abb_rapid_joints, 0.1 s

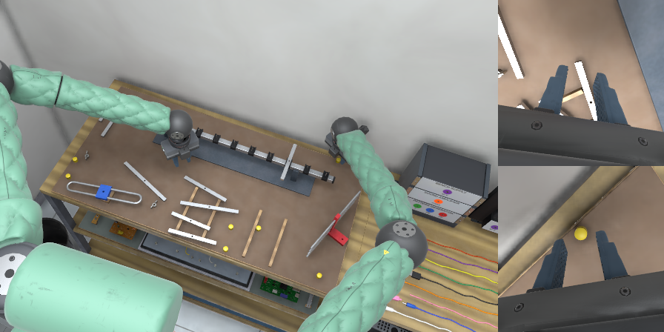R joints 80 18 -108 56 -98 61 -116, 1021 -122 55, 20 -6 -98, -34 -94 -1, 36. L joints 92 56 -119 112 79 -64 116, 682 320 109, 1 0 -100, 85 -53 0, 32. Torso joints 847. Camera 48 -202 1455, 47 20 -86, 50 -86 7
T_ROB_R: MoveAbsJ [80.4,17.8,-108.1,56.3,-97.8,61.0,-115.8], vmax, fine, tool0;
T_ROB_R: g_MoveTo 35.8;
T_ROB_L: MoveAbsJ [91.7,56.4,-118.9,111.8,79.1,-63.8,115.9], vmax, fine, tool0;
T_ROB_L: g_MoveTo 31.9;
Set_torso [847.3];

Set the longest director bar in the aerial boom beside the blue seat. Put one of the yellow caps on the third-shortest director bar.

T_ROB_R: MoveAbsJ [80.2,17.6,-108.1,56.0,-97.8,60.9,-116.0], vmax, fine, tool0;
T_ROB_L: MoveAbsJ [90.5,61.4,-120.3,113.7,76.4,-62.3,120.6], vmax, fine, tool0;
Set_torso [849.8];
